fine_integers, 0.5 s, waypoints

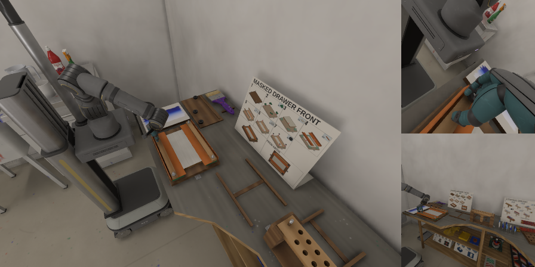R 273 -211 64, 0 0 -100, -20 98 0, 22, tips 12 14 105, 13 61 105, 5 36 62. Base. Camera 228 -887 703, 28 65 -71, 89 -45 -5
27299,-21094,6400,-3081,31252,4,2232,1248,1392,10457,1274,6142,10519,484,3626,6208,0,0,0

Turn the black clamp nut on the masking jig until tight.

30368,-18567,6410,-3140,31279,-4,2481,1261,1316,10456,1233,6648,10561,477,3641,6235,-9,5,0
